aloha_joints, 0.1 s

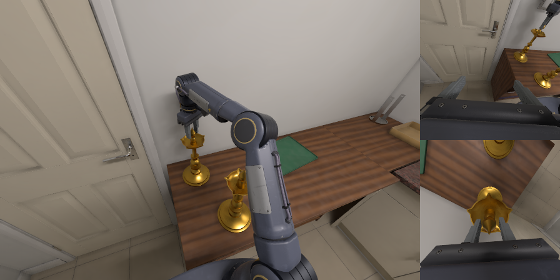R joints -10 50 13 44 151 -93 164, 612 -136 1139, 0 0 -100, -57 82 0, 39. L joints 84 -41 -16 137 40 89 64, 185 314 1168, 78 -21 -59, -18 -98 11, 110. Torso joints 575. Base. Head -19 41. Camera 52 -27 1597, 71 -24 -66, -32 -95 0
[1.470, -0.707, -0.281, 2.387, 0.706, 1.557, 1.113, 1.00, -0.173, 0.874, 0.219, 0.764, 2.639, -1.632, 2.858, 0.36, 0.575, 0.000, 0.000, 0.000, -0.329, 0.722]

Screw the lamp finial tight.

[1.470, -0.707, -0.281, 2.387, 0.706, 1.557, 1.113, 1.00, -0.137, 0.876, 0.303, 0.772, 2.585, -1.636, 2.417, 0.36, 0.575, 0.000, 0.000, 0.000, -0.328, 0.722]
